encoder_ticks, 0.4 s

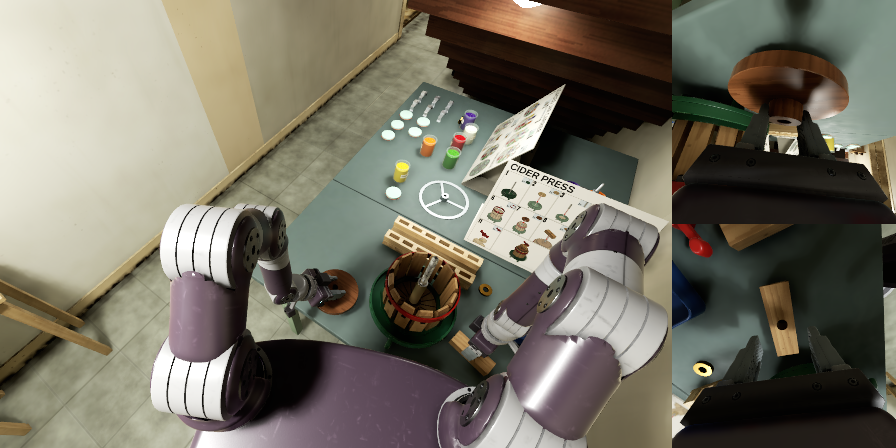R joints 27 59 32 102 0 -12 -79, 301 -310 73, -1 0 -100, -79 61 1, 64. L joints 4 48 80 56 -51 -45 -4, 395 87 68, 43 -53 -73, 77 64 0, 40. Torso joints 882. Base. Camera 14 13 967, 55 11 -83, 19 -98 0
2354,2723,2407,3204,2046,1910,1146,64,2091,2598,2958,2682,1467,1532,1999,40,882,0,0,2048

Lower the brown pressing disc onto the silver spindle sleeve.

2354,2723,2407,3204,2046,1910,1146,64,2038,2335,2929,2878,1439,1590,2077,31,882,0,0,2048
